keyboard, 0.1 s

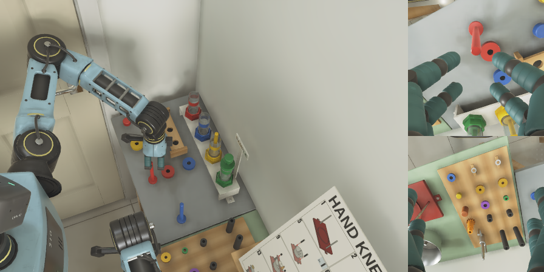R -98 1026 270, 0 100 0, -8 0 100, 112, tips 19 -66 131, 19 66 131, -19 66 131, -19 -66 131. L -83 1155 615, 0 100 0, 4 0 100, 30, tips 19 23 131, 19 -23 131, -19 -23 131, -19 24 131. Base. Camera 1308, 4 85 52, 100 -5 0

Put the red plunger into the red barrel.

L> x1
